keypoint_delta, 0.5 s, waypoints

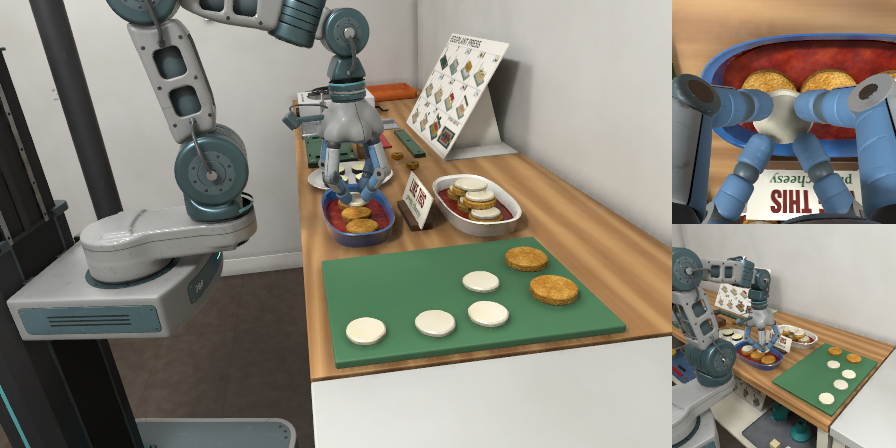R 8 308 805, 0 100 -1, 62 0 78, 29, tips 0 -24 156, 24 0 155, 0 23 155, -24 0 155. Base. Camera 390, -3 42 91, 100 8 0

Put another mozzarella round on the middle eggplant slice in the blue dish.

R501517545510499512491499489t500504499i494500498m500494498r506500498 B500500500
